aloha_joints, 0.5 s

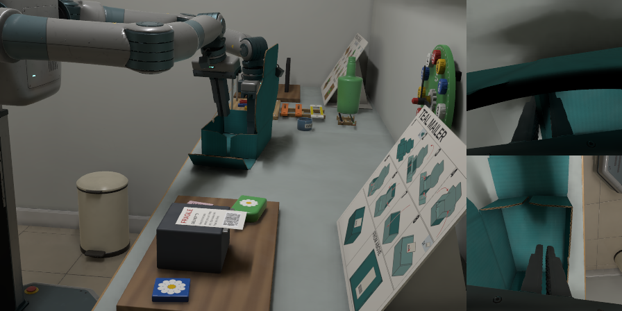R joints 88 7 -86 91 -97 76 11, 599 153 961, 12 29 -95, -96 28 -3, 6. L joints 83 45 -90 89 -98 87 -140, 663 322 867, 1 6 -100, -9 -99 -6, 15. Torso joints 685. Base. Camera 869 -1443 1332, -14 94 -30, 99 16 3
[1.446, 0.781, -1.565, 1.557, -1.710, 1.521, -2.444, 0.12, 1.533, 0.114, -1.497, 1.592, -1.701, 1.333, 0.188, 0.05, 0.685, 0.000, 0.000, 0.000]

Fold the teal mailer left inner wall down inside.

[1.447, 0.773, -1.574, 1.558, -1.728, 1.529, -2.433, 0.07, 1.348, -0.001, -1.584, 1.747, -2.578, 1.018, 1.042, 0.00, 0.686, 0.000, 0.000, 0.000]
